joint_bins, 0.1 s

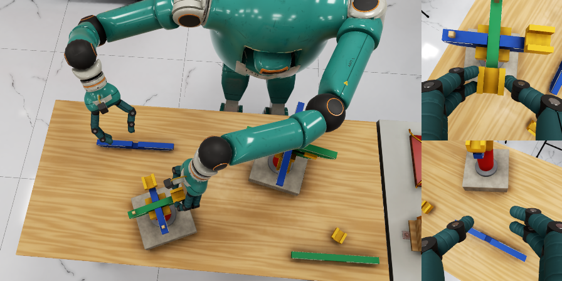R joints 17 69 44 123 -90 96 -92, 421 -405 212, 50 29 -81, 50 -87 -1, 47, tips 0 -32 145, 12 31 147, -12 31 147. L joints 117 9 -57 51 -102 77 -87, 574 -225 195, 20 -39 -90, -89 -45 0, 30, tips 0 23 145, 12 -24 147, -12 -24 146. Torso joints 406. Base. Camera 797 -114 1168, -36 -4 -93, -8 100 -1

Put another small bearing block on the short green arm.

128 128 128 128 128 128 128 95 128 128 128 128 128 128 128 128 128 128 128 128 128 128 128 128 68 128 129 128 128 127 128 128 127 128 128 128 128 128
